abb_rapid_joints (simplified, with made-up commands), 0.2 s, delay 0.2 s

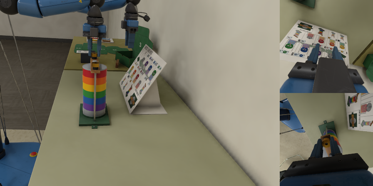R joints -31 35 69 0 -103 98, 551 75 266, 0 0 -100, 91 40 0, 27. L joints 7 35 71 0 -106 -150, 630 287 283, 0 0 -100, -61 80 0, 46. Torso joints 825. Base. Camera 1045 -816 513, -27 88 -38, 94 33 9
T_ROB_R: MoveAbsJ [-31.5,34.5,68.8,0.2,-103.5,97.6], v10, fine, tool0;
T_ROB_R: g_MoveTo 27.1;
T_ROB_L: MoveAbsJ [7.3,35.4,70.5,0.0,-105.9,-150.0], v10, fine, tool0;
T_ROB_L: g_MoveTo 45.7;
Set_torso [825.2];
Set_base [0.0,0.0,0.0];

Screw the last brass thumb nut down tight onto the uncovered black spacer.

T_ROB_R: MoveAbsJ [-31.1,34.5,69.0,0.2,-103.4,148.6], v20, fine, tool0;
T_ROB_R: g_MoveTo 0.0;
T_ROB_L: MoveAbsJ [7.2,35.4,70.5,-0.1,-105.9,-149.9], v10, fine, tool0;
Set_base [0.0,-0.2,0.0];
